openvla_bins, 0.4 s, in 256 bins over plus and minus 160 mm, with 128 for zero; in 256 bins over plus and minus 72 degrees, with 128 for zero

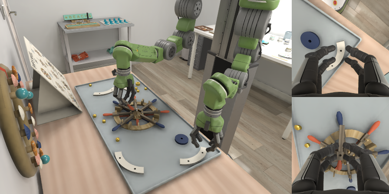R -103 19 1005, -3 84 54, 74 -35 57, 7, tips 18 -10 146, 18 13 146, -18 13 147, -18 -16 147. L 226 181 796, -2 84 54, 87 28 -41, 25, tips 19 20 146, 18 -20 146, -18 -21 147, -18 20 147. Base. Camera 630, 3 -84 -54

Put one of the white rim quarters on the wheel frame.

168 166 71 127 161 150 0 128 128 128 128 128 128 128 128 128 128 128 128 128 128 128 128 128 128 49 128 128 128 128 128 128 128 128 128 128 128 128 128 128 128
